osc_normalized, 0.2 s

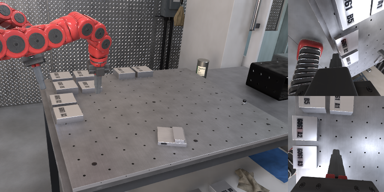R 717 -244 85, 19 14 -97, 67 -74 3, 0. L 650 -17 79, -16 -42 -89, 50 -82 29, 0. Camera -163 -741 525, 87 28 -41, 34 -94 7

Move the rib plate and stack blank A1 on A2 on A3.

[0.049, 0.255, -0.088, 0.054, 0.031, 0.018, 0.97, -0.056, -0.042, -0.079, -0.079, 0.062, 0.109, 1.00]
